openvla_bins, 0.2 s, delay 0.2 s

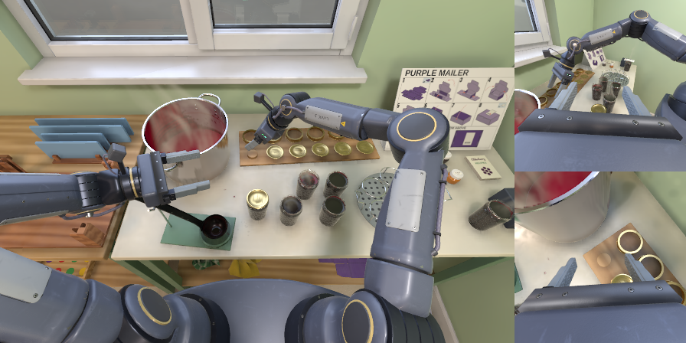R -7 -118 860, -50 28 82, 45 -72 52, 86. L -130 -5 556, 92 -21 33, 36 76 -54, 81. Base. Head 0 54. Camera 755, 0 -58 -81

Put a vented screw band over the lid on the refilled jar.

128 118 153 131 138 148 200 128 128 128 128 128 128 188 128 128 128 128 128
